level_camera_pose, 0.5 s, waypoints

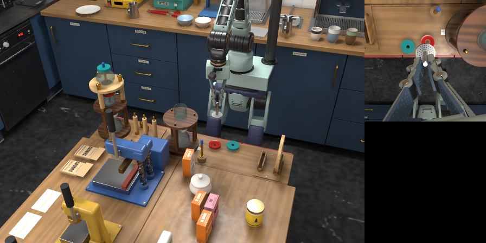R 123 906 1344, 1 100 -1, -100 1 10, 10. Base. Camera 1172, -2 60 80, 100 3 0
R531727586501600499400501510010 B500500500

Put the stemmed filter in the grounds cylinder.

R497715592500600500400500510000
